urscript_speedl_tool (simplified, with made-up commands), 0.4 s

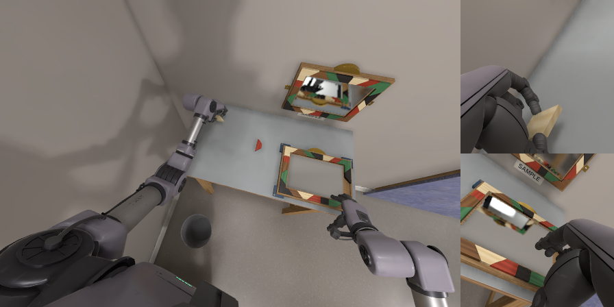R 376 618 27, 0 100 0, 42 0 91, 96, tips 15 -12 123, 26 105 124, 5 106 125, -16 106 122, -40 102 103. L -63 706 506, 0 100 1, -71 1 -70, 12, tips 15 -26 108, 22 -63 110, 5 -44 64, -12 -41 58, -27 -39 53. Base. Head 25 67. Camera 757, 0 92 39, 100 0 0

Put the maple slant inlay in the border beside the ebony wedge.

right: speedl(in_tool([0.000, 0.000, 0.000, 0.00, 0.00, 0.00]), a=5)
right: rq_move(0)
right: set_thumb([0.000, 0.000, 0.000])
right: set_index([0.000, 0.000, 0.000])
right: set_middle([0.000, 0.000, 0.000])
right: set_ring([0.000, 0.000, 0.000])
right: set_little([0.000, 0.000, 0.000])
left: speedl(in_tool([0.237, 0.098, 0.011, 0.00, 0.01, 0.85]), a=5)
left: rq_move(255)
left: set_thumb([0.000, 0.000, 0.000])
left: set_index([0.000, 0.001, -0.002])
left: set_middle([0.000, -0.002, -0.002])
left: set_ring([0.000, -0.002, -0.001])
left: set_little([-0.001, -0.002, -0.002])
set_base([0.000, 0.000, 0.000])
set_head([0.00, 0.00])
